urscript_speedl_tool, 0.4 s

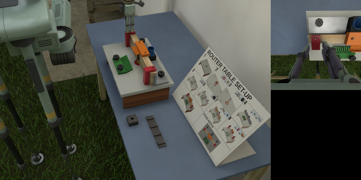R -34 780 1266, -1 100 1, 29 1 -96, 40. Base. Camera 1030, 0 71 70, 100 -1 0

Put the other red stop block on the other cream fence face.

speedl(in_tool([-0.163, 0.001, -0.065, 0.00, 0.02, 0.00]), a=5)
rq_move(75)
set_base([0.000, 0.000, 0.000])
